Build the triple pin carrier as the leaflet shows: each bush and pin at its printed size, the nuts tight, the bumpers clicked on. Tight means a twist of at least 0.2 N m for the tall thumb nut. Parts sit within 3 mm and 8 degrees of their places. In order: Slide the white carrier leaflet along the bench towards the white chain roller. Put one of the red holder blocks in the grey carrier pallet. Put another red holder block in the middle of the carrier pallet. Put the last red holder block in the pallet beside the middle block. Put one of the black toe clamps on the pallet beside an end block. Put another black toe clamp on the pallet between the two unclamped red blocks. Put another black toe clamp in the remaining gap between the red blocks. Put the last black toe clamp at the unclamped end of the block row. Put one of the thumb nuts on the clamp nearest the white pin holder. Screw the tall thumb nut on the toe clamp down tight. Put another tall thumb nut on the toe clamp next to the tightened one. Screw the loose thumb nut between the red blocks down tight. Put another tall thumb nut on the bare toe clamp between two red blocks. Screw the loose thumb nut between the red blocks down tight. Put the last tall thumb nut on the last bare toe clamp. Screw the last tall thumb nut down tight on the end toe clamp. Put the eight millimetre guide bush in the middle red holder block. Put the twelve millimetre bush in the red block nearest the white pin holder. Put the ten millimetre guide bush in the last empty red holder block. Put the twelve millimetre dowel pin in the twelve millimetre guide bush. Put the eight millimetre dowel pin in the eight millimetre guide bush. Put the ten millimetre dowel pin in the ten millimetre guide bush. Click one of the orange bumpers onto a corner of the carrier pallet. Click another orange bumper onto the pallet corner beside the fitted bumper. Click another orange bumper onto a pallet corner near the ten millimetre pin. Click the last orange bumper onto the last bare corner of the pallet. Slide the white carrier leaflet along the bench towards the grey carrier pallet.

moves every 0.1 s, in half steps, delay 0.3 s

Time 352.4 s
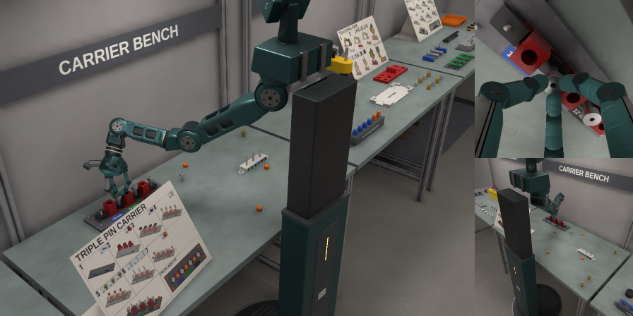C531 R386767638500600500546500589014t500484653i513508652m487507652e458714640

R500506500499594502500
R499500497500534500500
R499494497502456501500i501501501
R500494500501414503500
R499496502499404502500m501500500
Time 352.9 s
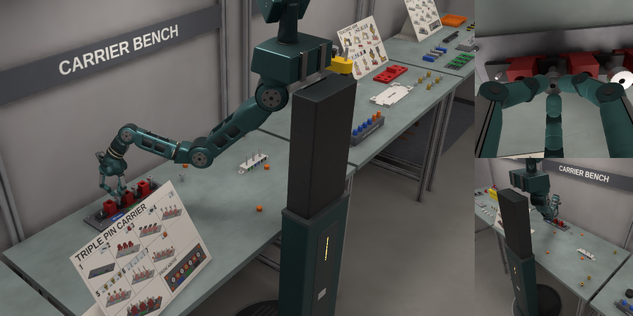C531 R386767638500600499598500520014t500485652i512507652m486508652e466724634

R499498502499404502500
R497498501499406502500
R498502499500416500500
R497506501500428500500
R499510502500438500500
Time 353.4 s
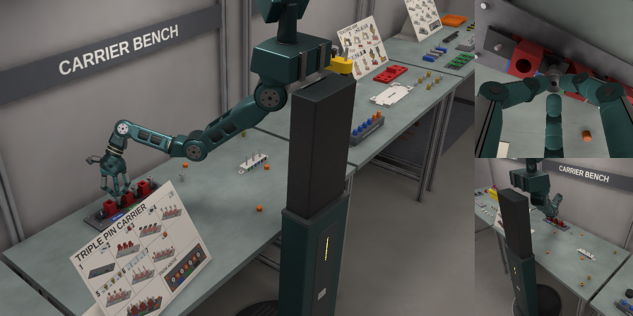C531 R386767638500600500556500583014t500485652i514508653m487508653e459715640

R500510500500484500500
R500512500500540500500i500500499
R500514500498570499500
R500514500498586499500
R500514500500596500500
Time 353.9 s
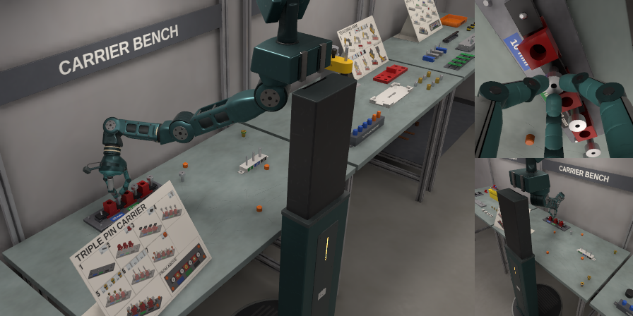C531 R385767638500600500512500599014t500485652i513508653m486508652e452704642

R501514498500598500500t500500501
R501512498500598500500
R498508499500598500500
R498504499502574501500
R498498499502502501500
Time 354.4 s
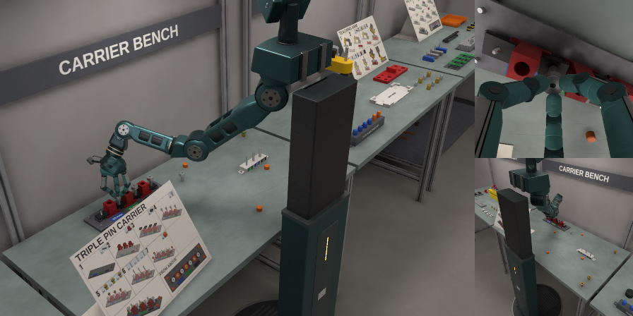C531 R386768638500600499584500554014t500485652i514508652m487507652e465723636

R498494499502436501500
R500494500500410500500
R499496502499406502500
R499498502499404502500
R499500502499408502500
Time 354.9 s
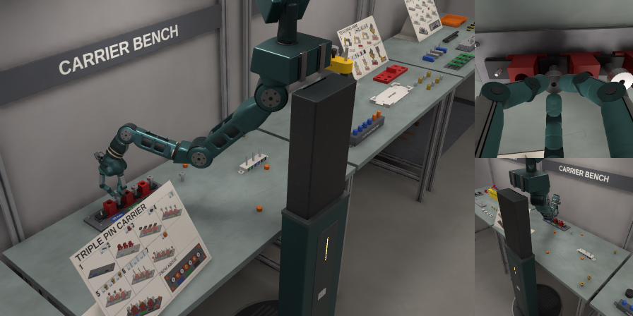C531 R385767638501600500588499548014t500485653i514508652m487508653e464721637

R498504499499420502500
R497508501500432500500
R499508502500454500500
R499510502500506500500t500500499
R499514502500554500500
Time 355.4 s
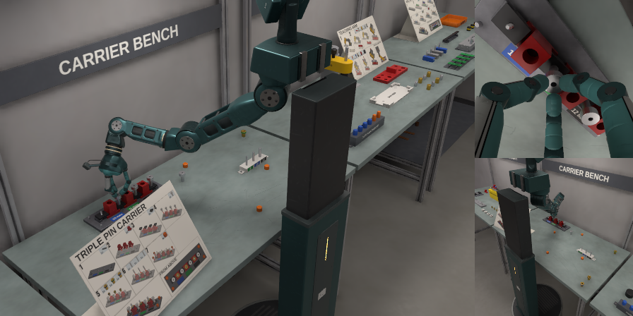C531 R386767638500600500529500596014t500485653i514508652m487508653e455710641

R499514502500578500500
R500514500500590500500
R498514499500598500500
R498514499500598500500i499500501
R498510499500598500500
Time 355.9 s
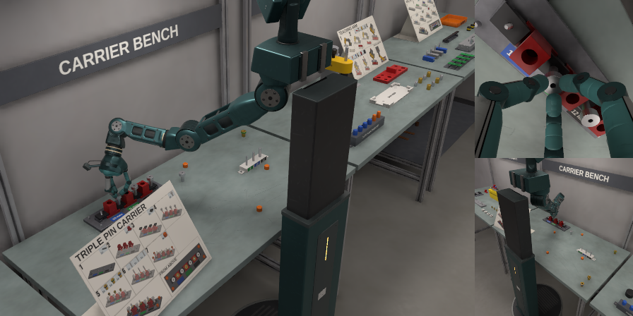C531 R386768638500600500543500591014t500484652i514508652m487507652e457713640

R498506499500598500500t500501500
R498504499502574501500
R498504499501534503500m499500501
R499506497501510503500
hold
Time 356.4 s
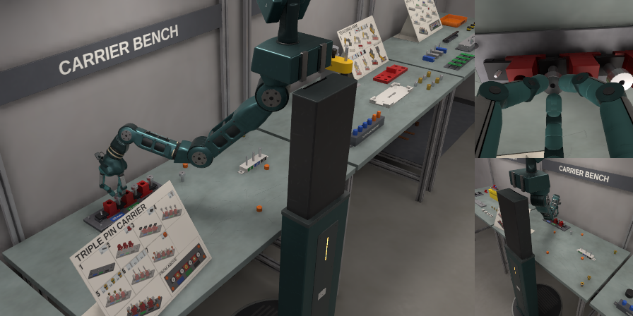C531 R386768638501600499599499516014t500485652i513508653m487508652e466725633

R498506499
R498504499500482500500
R500498500500444500500t500500501
R500494500500416500500i500500499
R497494501499406502500
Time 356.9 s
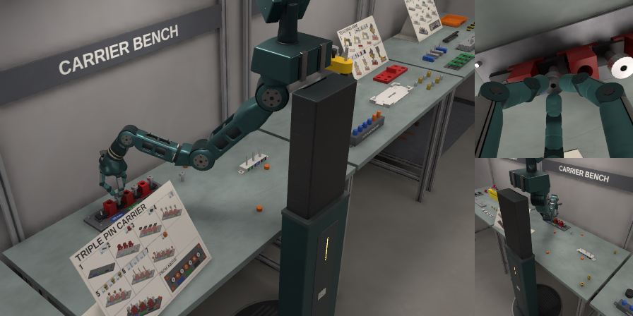C531 R386767638500600500600500510014t500485652i513508653m487508653e467725633

R497496501499404502500t500500499m500500499
R499498502499404502500t500500499
R500500500499410502500
R498506499498424499500
R497510501500434500500
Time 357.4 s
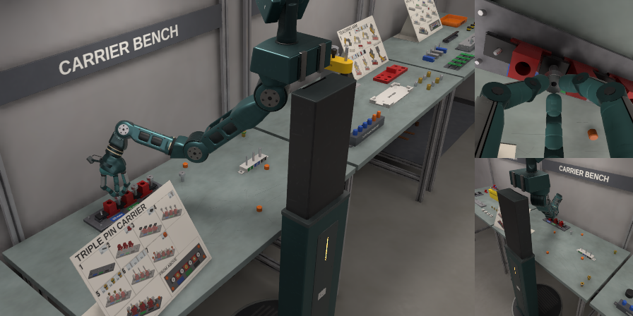C531 R386767638500600500561500579014t500485653i513508652m486508653e459716639

R499508502500464500500
R502510501500518500500
R499512502500560500500i500500501m501500501
R500514500500580500500
R500514500500592500500
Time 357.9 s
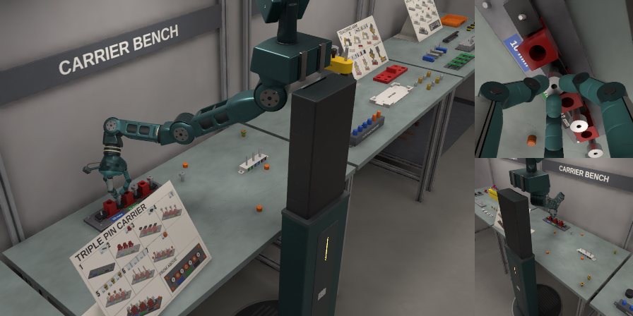C531 R385768638500600500511500599014t500485652i513508652m486508652e452703642

R501514498500598500500
R501514498500600500500
R499510497500598500500
R498506499500592500500
R498500499500534500500m500500501
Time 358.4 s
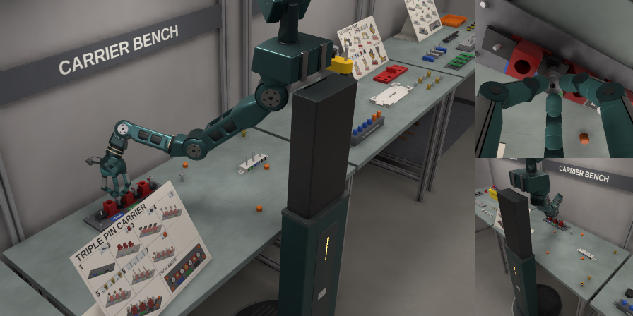C531 R386768638500600500574500567014t500484652i514508653m487508652e462720638

R498494499501458503500
R498494499501416503500
R499496502499406502500
R501498503500404500500m500500499
R499498502500404500500
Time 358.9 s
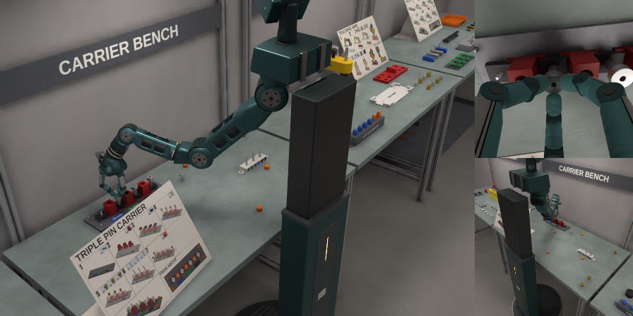C531 R386767638501600500594500534014t500485652i514508653m487508653e466724635

R498502499499414502500
R498506499499428502500
R499510502500440500500
R500510500500484500500
R500512500500538500500
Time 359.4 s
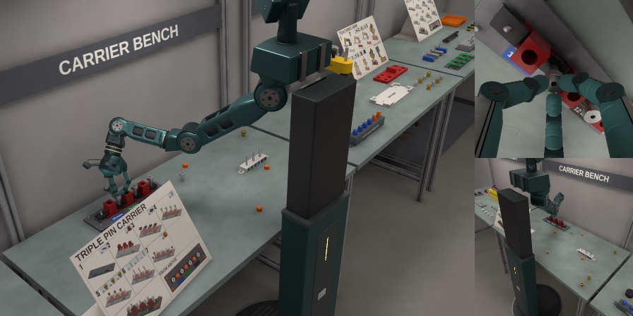C531 R386767638500600500534500594014t500485652i514508653m487507652e456711641

R500514500498570499500
R500514500499588497500m501500501
R501514498501596498500
R501514498500598500500
R501512498500598500500
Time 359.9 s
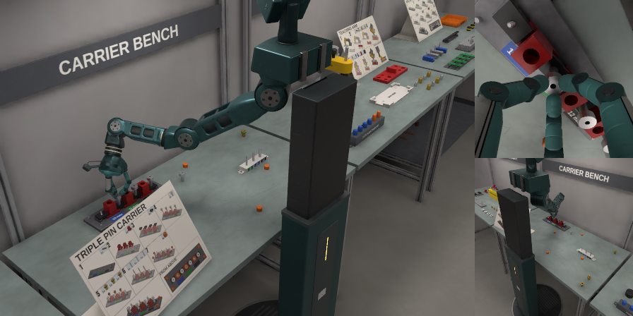C531 R385768638499600500536501593014t500485652i513507653m486508652e456711641

R501508498500598500500
R498504499500574500500
R498498499501502503500i500500499
R498494499501436503500t500500501
R500494500499408502500
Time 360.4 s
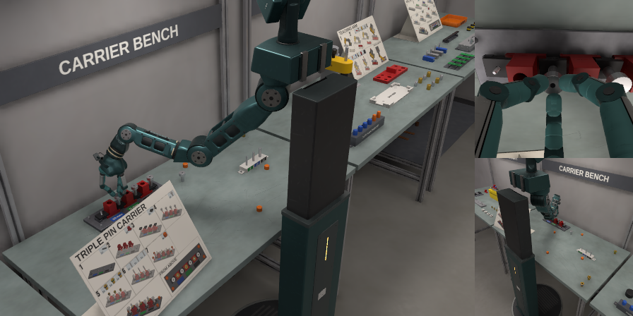C531 R386768638501600499596500529014t500484652i513508653m487507652e466724634

R499496502499404502500t500500501
R499498502500404500500t500500499i500500501
R498500499500408500500t500500499
R498504499499420502500
R497508501499432502500
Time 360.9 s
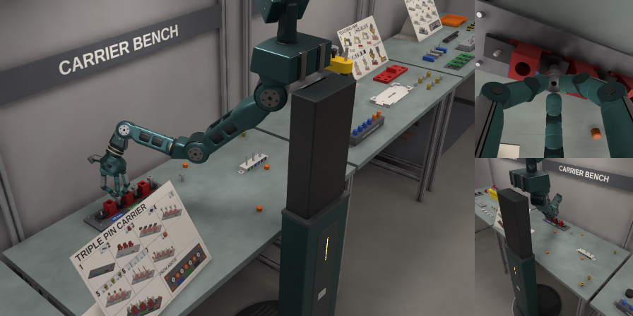C531 R386767638500600500571500570014t500485653i513508652m487508653e462720638

R499508502500454500500
R499512502500508500500m500500499
R499514502500554500500
R502514501501578498500
R502514501501590498500i501500500
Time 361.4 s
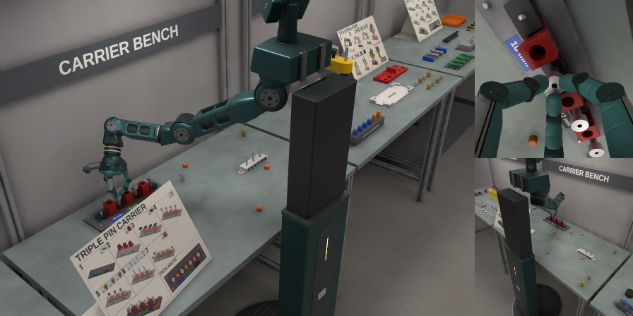C531 R386767638500600500510500600014t500485652i513508653m487508653e451703642

R502514501500596500500
R503514499500600500500m501499500
R501510498500600500500m501499501
R501506498500598500500
R499500497499548502500
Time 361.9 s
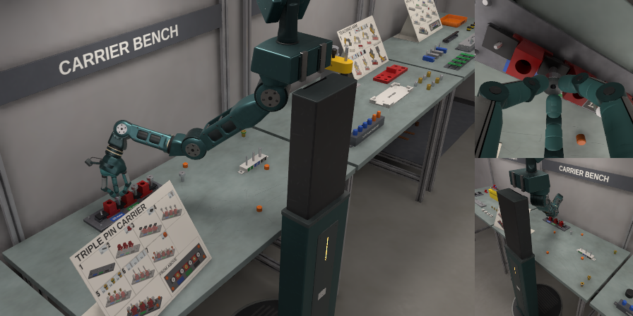C531 R385768638500600500571500570014t500484652i513507652m486508652e462719638

R498494499499470502500t500501500
R500494500502420501500i500500501m500500501
R499494502501406503500
R499498502499404502500
R497498501500404500500i500500499m500500499
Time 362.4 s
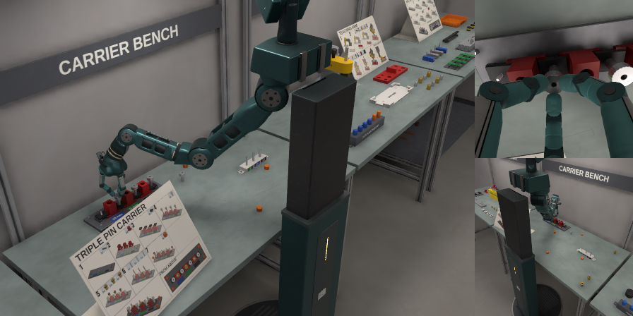C531 R386767638501600500592500538014t500485652i514508652m487507653e465723636

R497500501500412500500
R497506501497426501500
R499510502497436501500
R500508500500474500500
R499512502502530501500
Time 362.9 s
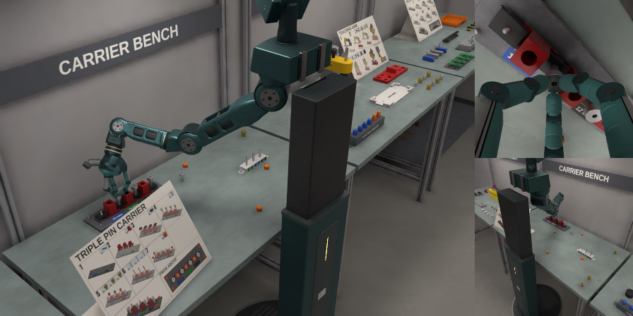C531 R386767638500600500536500593013t500485652i513508652m487507652e456712640

R500514500500566500500
R500514500500584500500i500500501m500500501
R500514500501594498500
R500514500501598498500
R500512500500598500500
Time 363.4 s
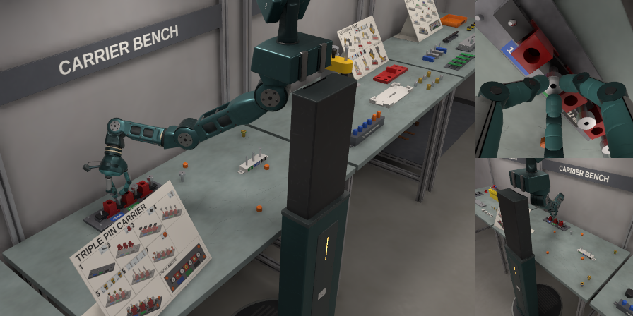C531 R386768638499600499534501594014t500485652i514508652m487508652e456711641

R501510498500598500500
R498506499500592500500m500500501
R498504499502558501500
Ri499500500m500500501
hold
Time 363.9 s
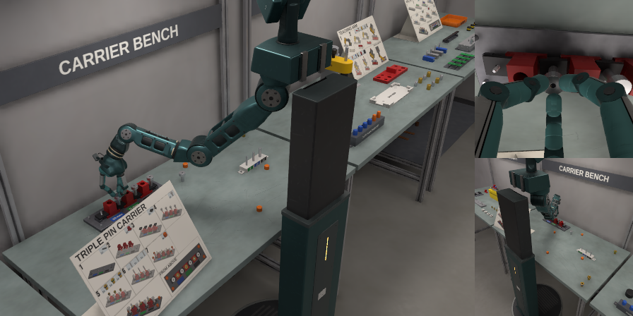C531 R386768638500600499595500532014t500485652i513508653m487507652e466724635

R498506499499502502500
hold
R500504500500494500500t500497500i501501499m497502501
R500500500500460500500t500492500i507504499m491505501
R500494500500424500500t500491500i509505499m489506500
